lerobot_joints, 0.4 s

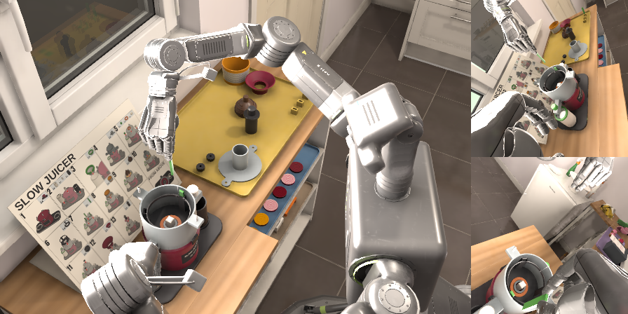R joints 125 33 -99 75 139 -77 -48, 510 -98 1107, 0 1 -100, 0 100 1, 0, tips 16 36 124, 17 57 126, 6 45 63, -10 43 56, -22 42 50. L joints 102 49 -48 82 114 -107 -31, 460 260 1154, 0 0 -100, -20 98 0, 32, tips 15 -23 124, 24 -70 125, 6 -70 125, -10 -40 66, -22 -39 59. Torso joints 221. Base. Camera 261 667 1957, 8 -67 -74, -99 -13 0
{"right_j1.pos": 125.0, "right_j2.pos": 33.3, "right_j3.pos": -99.4, "right_j4.pos": 75.0, "right_j5.pos": 139.0, "right_j6.pos": -77.0, "right_j7.pos": -48.3, "right_grip.pos": 0, "right_thumb_x.pos": 15.7, "right_thumb_y.pos": 36.0, "right_thumb_z.pos": 124.4, "right_index_x.pos": 16.6, "right_index_y.pos": 57.4, "right_index_z.pos": 125.6, "right_middle_x.pos": 6.5, "right_middle_y.pos": 45.2, "right_middle_z.pos": 62.7, "right_ring_x.pos": -10.1, "right_ring_y.pos": 43.1, "right_ring_z.pos": 55.6, "right_little_x.pos": -22.2, "right_little_y.pos": 42.1, "right_little_z.pos": 50.5, "left_j1.pos": 102.0, "left_j2.pos": 49.3, "left_j3.pos": -48.0, "left_j4.pos": 81.6, "left_j5.pos": 113.8, "left_j6.pos": -106.7, "left_j7.pos": -31.5, "left_grip.pos": 33, "left_thumb_x.pos": 15.0, "left_thumb_y.pos": -23.4, "left_thumb_z.pos": 124.1, "left_index_x.pos": 23.9, "left_index_y.pos": -69.9, "left_index_z.pos": 125.2, "left_middle_x.pos": 6.4, "left_middle_y.pos": -70.0, "left_middle_z.pos": 124.9, "left_ring_x.pos": -10.0, "left_ring_y.pos": -40.2, "left_ring_z.pos": 66.0, "left_little_x.pos": -21.7, "left_little_y.pos": -39.4, "left_little_z.pos": 59.5, "t1.pos": 221.2, "forward.pos": 0.0, "left.pos": 0.0, "turn_left.pos": 0.0}

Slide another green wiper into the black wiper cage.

{"right_j1.pos": 118.2, "right_j2.pos": 17.8, "right_j3.pos": -98.9, "right_j4.pos": 57.2, "right_j5.pos": 139.6, "right_j6.pos": -78.6, "right_j7.pos": -57.8, "right_grip.pos": 0, "right_thumb_x.pos": 18.0, "right_thumb_y.pos": 51.0, "right_thumb_z.pos": 119.4, "right_index_x.pos": 18.8, "right_index_y.pos": 42.8, "right_index_z.pos": 119.9, "right_middle_x.pos": 6.4, "right_middle_y.pos": 45.2, "right_middle_z.pos": 63.0, "right_ring_x.pos": -10.2, "right_ring_y.pos": 43.3, "right_ring_z.pos": 55.5, "right_little_x.pos": -21.6, "right_little_y.pos": 41.6, "right_little_z.pos": 50.9, "left_j1.pos": 102.1, "left_j2.pos": 49.3, "left_j3.pos": -47.9, "left_j4.pos": 81.7, "left_j5.pos": 113.9, "left_j6.pos": -106.8, "left_j7.pos": -31.3, "left_grip.pos": 33, "left_thumb_x.pos": 14.8, "left_thumb_y.pos": -23.5, "left_thumb_z.pos": 124.1, "left_index_x.pos": 23.9, "left_index_y.pos": -69.9, "left_index_z.pos": 125.2, "left_middle_x.pos": 6.4, "left_middle_y.pos": -70.0, "left_middle_z.pos": 124.9, "left_ring_x.pos": -10.1, "left_ring_y.pos": -40.2, "left_ring_z.pos": 66.2, "left_little_x.pos": -21.0, "left_little_y.pos": -39.4, "left_little_z.pos": 58.8, "t1.pos": 220.4, "forward.pos": 0.1, "left.pos": 0.0, "turn_left.pos": 0.0}
